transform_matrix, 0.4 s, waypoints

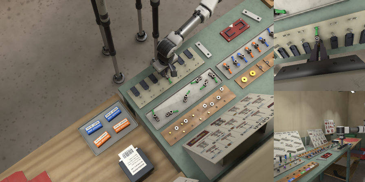R 603 -15 908, -1 0 -100, 22 -97 0, 7. Base. Camera 1161 -326 2236, -36 10 -93, 40 92 -5
matrix: 0.974 0.225 -0.006 0.603 0.225 -0.974 -0.002 -0.015 -0.006 0.000 -1.000 0.908; gripper: 0.007
base: 0.000 0.000 0.000

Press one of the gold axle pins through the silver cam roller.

matrix: 0.974 0.226 -0.006 0.603 0.226 -0.974 -0.001 -0.015 -0.006 0.000 -1.000 0.899; gripper: 0.000
base: -0.001 0.000 0.000
